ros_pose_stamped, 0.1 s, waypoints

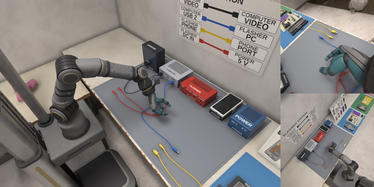R 459 -269 90, 67 -50 -55, -74 -36 -57, 16, tips 12 20 104, 13 59 106, 5 36 62. Base. Camera 73 -718 796, 35 62 -70, 81 -57 -11
pose: {position: {x: 0.4591, y: -0.2695, z: 0.0895}, orientation: {x: -0.678, y: 0.564, z: -0.471, w: 0.025}}
gripper: {position: 0.0155}
thumb: {thumb_x: 0.0124, thumb_y: 0.0195, thumb_z: 0.1041}
index: {index_x: 0.0129, index_y: 0.0593, index_z: 0.1056}
middle: {middle_x: 0.0048, middle_y: 0.0361, middle_z: 0.0620}
base: {forward: 0.0000, left: 0.0000, turn_left: 0.000}

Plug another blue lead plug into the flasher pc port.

pose: {position: {x: 0.4143, y: -0.3299, z: 0.0795}, orientation: {x: -0.641, y: 0.619, z: -0.390, w: -0.230}}
thumb: {thumb_x: 0.0124, thumb_y: 0.0196, thumb_z: 0.1041}
index: {index_x: 0.0128, index_y: 0.0591, index_z: 0.1051}
middle: {middle_x: 0.0057, middle_y: 0.0363, middle_z: 0.0617}
base: {forward: 0.0005, left: 0.0001, turn_left: 0.000}
